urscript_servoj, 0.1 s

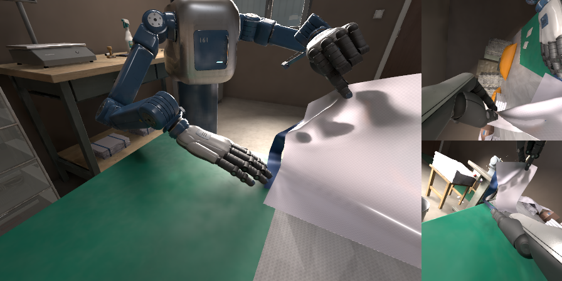R joints 30 33 -26 100 65 -68 -28, 742 -162 659, 10 15 -98, 53 83 18, 42, tips 79 147 106, 38 204 137, 7 218 145, -25 206 138, -57 175 121. L joints 70 45 -69 115 22 -51 18, 852 113 939, 75 12 -64, -48 78 -41, 0, tips 18 -57 177, 24 -74 179, 9 -64 89, -14 -61 80, -31 -59 72. Torso joints 187. Camera 1182 -334 1062, -83 27 -49, 31 95 0
servoj([0.5160, 0.5785, -0.4612, 1.7455, 1.1377, -1.1879, -0.4966]) # right
rq_move(176) # right
set_thumb([0.079, 0.147, 0.106]) # right
set_index([0.038, 0.204, 0.137]) # right
set_middle([0.007, 0.218, 0.145]) # right
set_ring([-0.025, 0.206, 0.138]) # right
set_little([-0.057, 0.175, 0.121]) # right
servoj([1.2285, 0.7922, -1.1977, 1.9992, 0.3814, -0.8832, 0.3099]) # left
rq_move(255) # left
set_thumb([0.018, -0.057, 0.177]) # left
set_index([0.024, -0.074, 0.179]) # left
set_middle([0.009, -0.064, 0.089]) # left
set_ring([-0.014, -0.061, 0.080]) # left
set_little([-0.031, -0.059, 0.072]) # left
set_torso([0.187])

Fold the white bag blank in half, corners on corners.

servoj([0.5866, 0.5706, -0.4798, 1.6284, 1.2246, -1.2450, -0.6214]) # right
rq_move(182) # right
set_index([0.038, 0.203, 0.137]) # right
set_middle([0.006, 0.212, 0.152]) # right
set_ring([-0.025, 0.205, 0.138]) # right
servoj([1.2290, 0.7915, -1.1979, 1.9982, 0.3822, -0.8828, 0.3093]) # left
set_thumb([0.023, -0.071, 0.173]) # left
set_index([0.026, -0.059, 0.174]) # left
set_ring([-0.014, -0.062, 0.079]) # left
set_little([-0.030, -0.059, 0.072]) # left
